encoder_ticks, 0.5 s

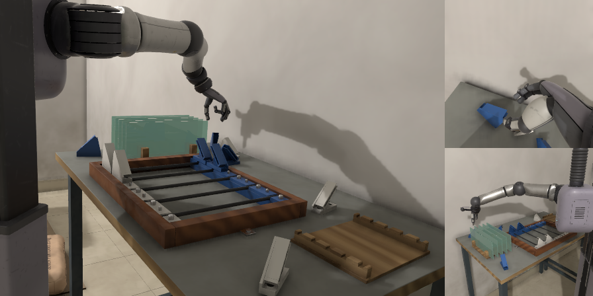R joints 96 29 60 50 -107 -68 103, 673 -303 920, 13 5 -99, 32 -95 0, 38, tips 12 14 104, 20 65 105, 6 65 105, -8 34 55. Torso joints 785. Base. Camera -670 -551 1113, 96 15 -22, 17 -98 7
3139,2381,2726,2617,827,1269,3224,38,12,14,104,20,65,105,6,65,105,-8,34,55,785,0,0,2048

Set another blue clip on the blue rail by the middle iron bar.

3110,2363,2715,2584,827,1294,3233,38,12,14,104,20,65,105,6,65,105,-9,34,56,785,0,0,2048
